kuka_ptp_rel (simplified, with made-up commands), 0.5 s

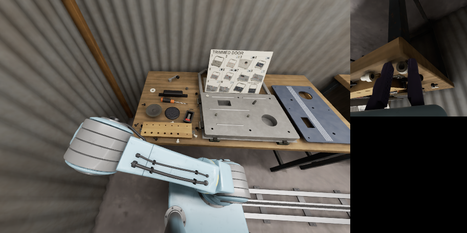R joints -85 50 -20 99 -27 42 97, 305 474 17, 39 -17 -91, 40 91 0, 24. Torso joints 488. Base. Head 0 55. Camera 12 185 665, 57 0 -82, 0 -100 0

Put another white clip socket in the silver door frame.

PTP_REL {A1 0.04, A2 0.23, A3 -0.03, A4 -0.14, A5 0.11, A6 0.03, A7 0.14}
GRIP(0.0)
